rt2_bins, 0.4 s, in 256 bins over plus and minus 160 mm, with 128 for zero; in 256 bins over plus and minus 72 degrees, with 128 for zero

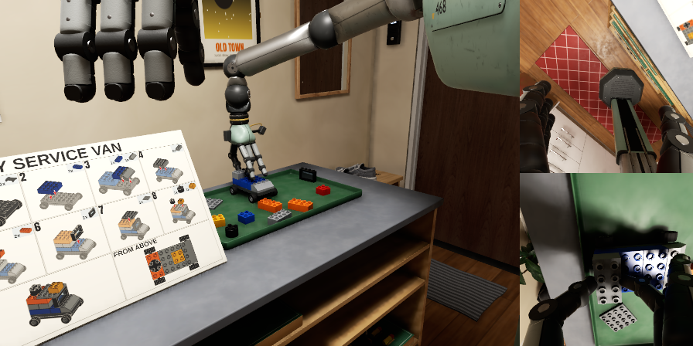R 518 -593 78, -2 3 -100, -72 70 3, 24, tips 0 -20 144, 23 84 143, 0 22 146, -23 80 145. L 437 209 395, 0 0 -100, 0 -100 0, 126, tips 0 76 145, 23 -74 147, 0 -74 147, -23 -74 147. Base. Camera 339 474 397, 11 -95 -29, -99 -10 -4

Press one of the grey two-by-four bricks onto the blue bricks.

0 128 128 130 128 128 128 230 128 106 138 128 125 131 128 160 145 128 128 128 128 128 128 128 128 128 0 128 128 128 128 128 128 128 128 128 128 128 128 128 128 128
